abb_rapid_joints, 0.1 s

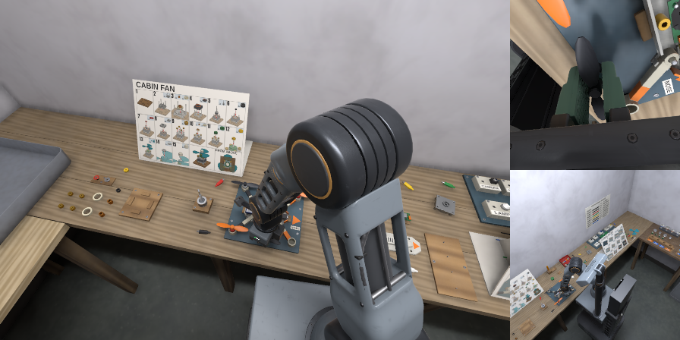R joints -37 28 135 -1 17 -29, 309 187 51, 1 0 -100, 92 -39 1, 17. Torso joints 527. Base. Head 8 52. Camera 14 177 748, 61 9 -79, 14 -99 0
MoveAbsJ [-37.1,27.9,135.0,-1.2,17.0,-29.0], vmax, fine, tool0;
g_MoveTo 17.0;
Set_torso [526.8];
Set_base [0.0,0.0,0.0];
Set_head [8.1,52.0];

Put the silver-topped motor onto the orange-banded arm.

MoveAbsJ [-35.0,24.5,136.4,-1.0,18.9,-34.1], vmax, fine, tool0;
g_MoveTo 13.2;
